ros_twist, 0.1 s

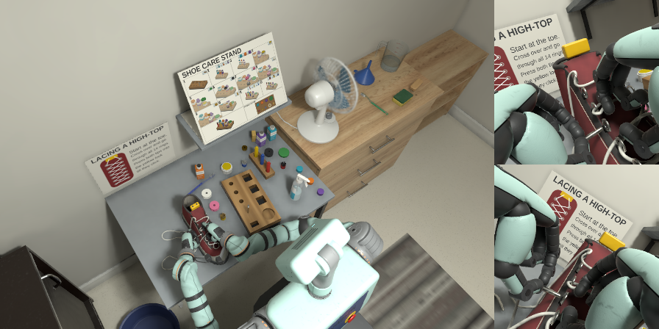R 525 94 108, 48 25 -84, 87 -8 48, 6, tips 15 26 90, 15 53 91, 5 36 62. L 535 128 102, 20 -56 -80, -94 12 -32, 0, tips 15 -31 91, 16 -44 92, 6 -37 55. Base. Camera -18 365 1505, 42 -36 -83, -62 -78 3

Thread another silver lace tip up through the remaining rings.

right_twist: {linear: {x: 0.008, y: -0.004, z: 0.004}, angular: {x: -0.04, y: -0.37, z: 0.08}}
right_gripper: {position: 0.007}
right_thumb: {thumb_x: 0.000, thumb_y: 0.000, thumb_z: 0.000}
right_index: {index_x: 0.000, index_y: 0.000, index_z: 0.000}
right_middle: {middle_x: 0.000, middle_y: 0.000, middle_z: 0.000}
left_twist: {linear: {x: 0.000, y: 0.000, z: 0.000}, angular: {x: 0.00, y: 0.00, z: 0.00}}
left_gripper: {position: 0.000}
left_thumb: {thumb_x: 0.000, thumb_y: 0.000, thumb_z: 0.000}
left_index: {index_x: 0.000, index_y: 0.000, index_z: 0.000}
left_middle: {middle_x: 0.000, middle_y: 0.000, middle_z: 0.000}
cmd_vel: {linear: {x: 0.000, y: 0.000}, angular: {z: 0.00}}
